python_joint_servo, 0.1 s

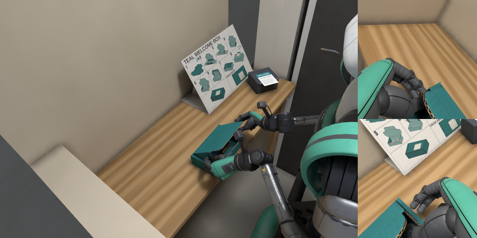R joints -10 25 -39 128 -36 -74 135, 400 -102 97, 67 42 -61, 43 -89 -15, 25, tips 15 27 125, 24 66 125, 6 67 126, -10 40 64, -21 39 59. L joints -5 23 -41 123 -37 -74 138, 419 91 93, 69 -42 -58, -41 -90 16, 0, tips 15 -40 125, 23 -56 125, 7 -55 126, -10 -43 56, -22 -42 51. Torso joints 330. Base. Camera 108 590 910, 47 -54 -70, -82 -55 -13
right.servo_j([-0.167, 0.435, -0.683, 2.231, -0.637, -1.299, 2.349])
right.gripper.move(0.025)
right.move_thumb(0.015, 0.027, 0.125)
right.move_index(0.024, 0.066, 0.125)
right.move_middle(0.006, 0.067, 0.126)
right.move_ring(-0.010, 0.040, 0.064)
right.move_little(-0.021, 0.039, 0.059)
left.servo_j([-0.095, 0.409, -0.718, 2.153, -0.647, -1.290, 2.411])
left.gripper.move(0.000)
left.move_thumb(0.015, -0.040, 0.125)
left.move_index(0.023, -0.056, 0.125)
left.move_middle(0.007, -0.055, 0.126)
left.move_ring(-0.010, -0.043, 0.056)
left.move_little(-0.022, -0.042, 0.051)
torso.move(0.330)
base.move(0.000, 0.000, 0.000)

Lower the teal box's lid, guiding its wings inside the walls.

right.servo_j([-0.172, 0.545, -0.647, 2.323, -0.513, -1.305, 2.217])
right.move_index(0.024, 0.067, 0.125)
right.move_middle(0.006, 0.068, 0.126)
right.move_ring(-0.010, 0.040, 0.065)
left.servo_j([-0.094, 0.409, -0.718, 2.149, -0.640, -1.287, 2.409])
left.move_thumb(0.018, -0.053, 0.121)
left.move_index(0.023, -0.052, 0.124)
left.move_middle(0.006, -0.047, 0.122)
left.move_ring(-0.011, -0.043, 0.056)
